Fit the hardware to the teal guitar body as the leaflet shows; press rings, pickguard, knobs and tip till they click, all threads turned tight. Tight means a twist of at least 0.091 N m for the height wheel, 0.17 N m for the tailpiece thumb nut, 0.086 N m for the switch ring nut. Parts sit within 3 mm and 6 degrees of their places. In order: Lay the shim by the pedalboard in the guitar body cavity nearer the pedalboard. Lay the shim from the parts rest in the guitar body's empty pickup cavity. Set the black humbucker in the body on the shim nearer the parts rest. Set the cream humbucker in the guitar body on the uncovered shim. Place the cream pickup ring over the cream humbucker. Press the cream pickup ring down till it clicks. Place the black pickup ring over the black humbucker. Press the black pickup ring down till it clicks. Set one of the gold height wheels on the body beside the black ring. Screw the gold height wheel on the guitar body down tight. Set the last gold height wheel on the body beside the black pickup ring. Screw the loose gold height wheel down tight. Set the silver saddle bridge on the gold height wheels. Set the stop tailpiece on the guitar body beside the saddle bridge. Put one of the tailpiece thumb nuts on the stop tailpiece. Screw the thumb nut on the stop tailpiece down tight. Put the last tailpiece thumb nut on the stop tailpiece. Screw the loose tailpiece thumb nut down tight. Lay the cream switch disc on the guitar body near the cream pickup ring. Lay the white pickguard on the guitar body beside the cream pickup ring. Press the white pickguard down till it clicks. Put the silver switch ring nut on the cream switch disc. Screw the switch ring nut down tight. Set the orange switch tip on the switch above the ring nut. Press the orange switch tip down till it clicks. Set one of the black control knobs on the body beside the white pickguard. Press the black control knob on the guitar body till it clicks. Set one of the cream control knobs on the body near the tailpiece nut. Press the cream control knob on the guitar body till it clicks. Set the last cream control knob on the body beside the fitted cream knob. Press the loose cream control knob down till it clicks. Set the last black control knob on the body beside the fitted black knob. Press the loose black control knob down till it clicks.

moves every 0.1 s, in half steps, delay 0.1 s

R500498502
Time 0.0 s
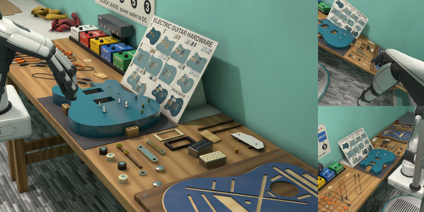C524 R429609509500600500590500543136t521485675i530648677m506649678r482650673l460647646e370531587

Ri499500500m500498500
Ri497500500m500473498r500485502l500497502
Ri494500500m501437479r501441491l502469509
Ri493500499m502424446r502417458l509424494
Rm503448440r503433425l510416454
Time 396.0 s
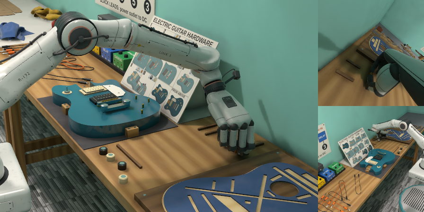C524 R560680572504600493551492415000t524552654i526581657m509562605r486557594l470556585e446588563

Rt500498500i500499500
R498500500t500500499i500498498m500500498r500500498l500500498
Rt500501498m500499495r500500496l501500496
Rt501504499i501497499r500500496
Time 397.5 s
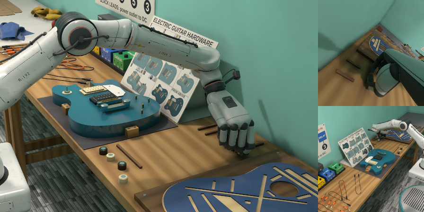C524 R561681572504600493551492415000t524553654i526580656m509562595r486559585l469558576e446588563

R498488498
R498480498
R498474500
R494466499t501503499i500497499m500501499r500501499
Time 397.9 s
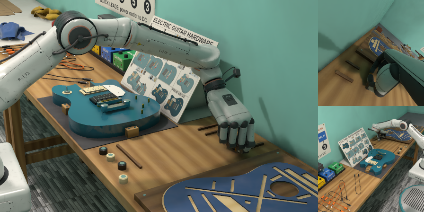C524 R560677572504600493551492415000t524552655i526580656m509562595r486559585l469558576e445587563

R484458501
R454450506500502500500
R425442513500504500500
R400448525500506500500
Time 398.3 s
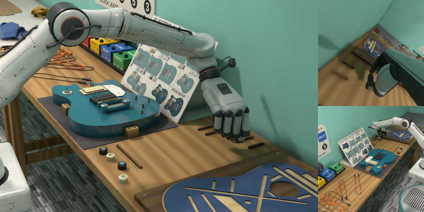C524 R551667573504600493550492414000t525552655i526580657m509563594r486559584l469558576e437577562

R388464535500506502500
R387478543500506502500
R388482547500506502500
R385486553499506504500
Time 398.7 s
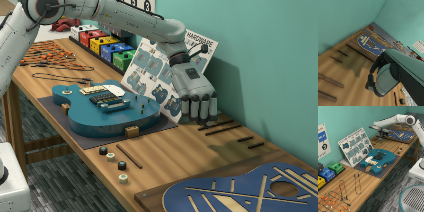C524 R528661582505600494546492412000t525552655i526580657m509563594r486559584l469558576e422565562

R386490557499506504500
R388492559499506504500
R390494560499506504500
R392496562
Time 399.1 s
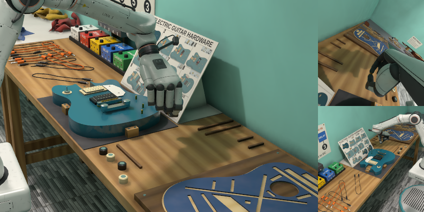C524 R504659594505600493543491410000t525552655i526580657m509563594r486559584l469558576e410560563

R393496564499506504500
R393496566501506504500
R394498569501506504500
R394498569502506502500
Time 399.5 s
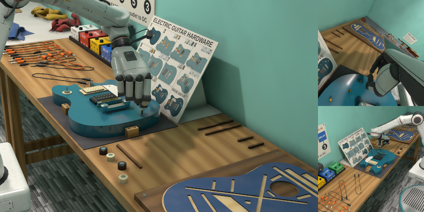C524 R481659609504600492539491408000t525552655i526580657m509563594r486559584l469558576e403559566

R396500569502506502500
R396500571501506504500
R398500571499506504500
R395500575501506504500
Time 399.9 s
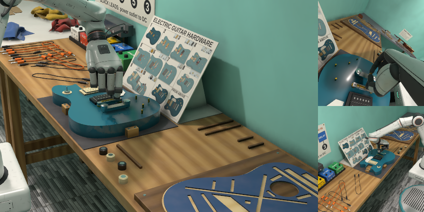C524 R459658624504600492535491407000t525552655i526580657m509563594r486559584l469558576e397560572

R398502573502504502500
R400502572502504502500
R398502571502506502500
R403504568501506504500
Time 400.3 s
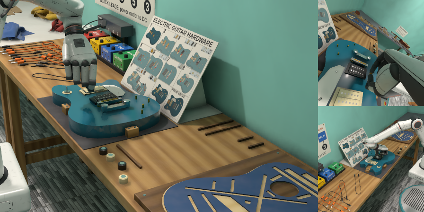C524 R437659640504600492531491405000t525552655i526580657m509563594r486559584l469558576e392564581

R412506562501504504500
R428506552
R442506541502502502500
R463506524
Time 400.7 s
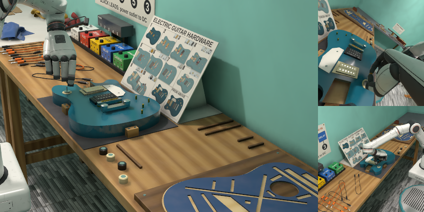C524 R421660651503600491529491405000t525552655i526580657m509563594r486559584l469558576e388569589

R478508512504502503500
R491504505
hold
hold
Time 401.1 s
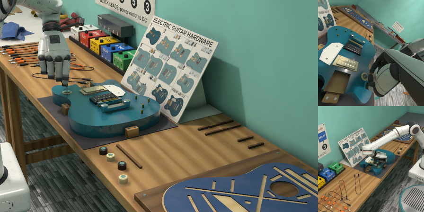C524 R418661653502600492528492404000t525552655i526580657m509563594r486559584l469558576e387570591

R500500498
hold
R506500499500500498500
R512502500
R508504499
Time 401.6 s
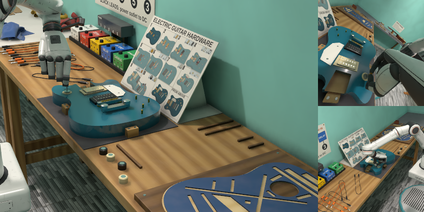C524 R419662653503600492528492404000t525552655i526580657m509563594r486559584l469558576e388570591

R502502498
R500502498
R500502498
R500504498
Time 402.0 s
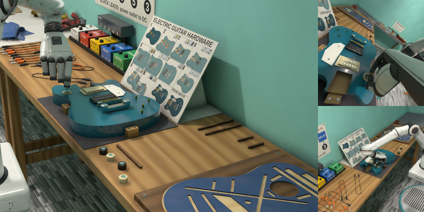C524 R420663653503600492528492404000t525552655i526580657m509563594r486559584l469558576e388570591

R498506498
hold
R500500498
hold
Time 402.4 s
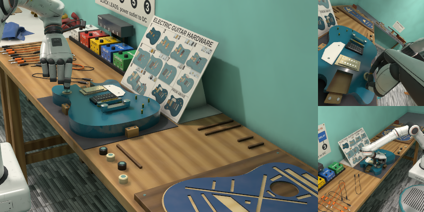C524 R420664653503600492528492404000t525552655i526580657m509563594r486559584l469558576e388571592

hold
R500500498t500505498i501495498
R500502498t500506497i501494497m500500501l500500501
R498502498t500502499i500498499l500500501
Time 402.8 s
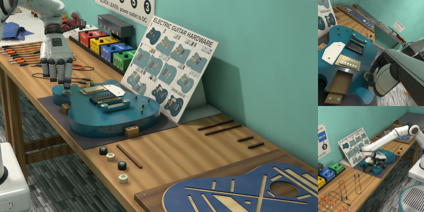C524 R420664653503600492528492404000t524553654i526579657m509563594r486559584l469558576e388571592

Rt501499500i500501500m500500499l501500500
Rt501498500i500502500m500500499l500500499
Rt500497500i500502500
Rt500497500i500503500
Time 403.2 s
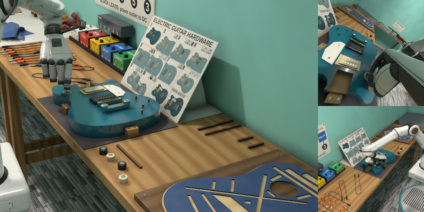C524 R420664653503600492528492404000t525551654i526582657m509563594r486560584l469558576e388571592

Rt500496500i499504500
Rm500499504r500498504l501500502
Rm500499508r500498507
Rr500499507l500500502
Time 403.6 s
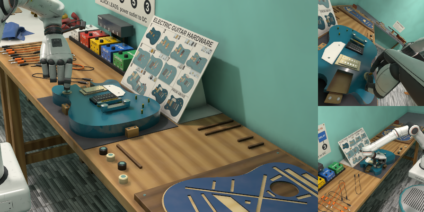C524 R420664653503600492528492404005t525547654i525586657m509562598r486558588l469557577e388571592

R500496498m499500506r500499504l500499502
R500482498r500500503l500500502
R500468498t500503500i501496499m500500504r500500503l501498506
R501474496506500501500t500505500i501494499r500500502
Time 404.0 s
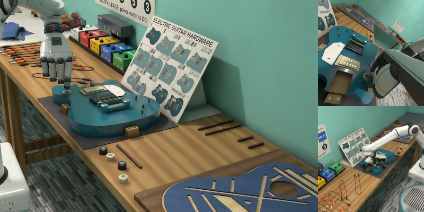C524 R420661653503600493528492404005t525547654i525585657m509561604r486557593l469556581e388570591

R501490496508500503500
R503500496506500503500t500503500i500497500
Rt500502500
Rt500500499i500498499m500500499
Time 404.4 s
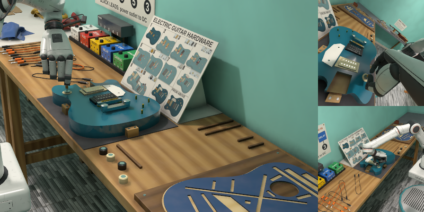C524 R420660653501600497528496404000t525552654i526580657m509561606r486557594l469555584e388568588

Rt500506497i501492496m500500496r500500497l501501498
Rt499503501i500496501m499500500r500500499l501500500
R498498498t499503502i500497502r500500501
Rt500502502i500498502
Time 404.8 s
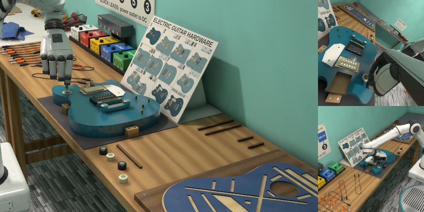C524 R420660653501600496528496404000t524556655i526576657m509561605r486557594l470555584e388568588

Rt500504500m500501501l500500501
Rt501508496i501491495m500501499r500500498l500501499
Rt503517490i504482489m500500496r500500496l500501497
Rt502513493i503486492m500500495r500500496l501501496
Rt501507496i502492495m500500495r500500496l502501496
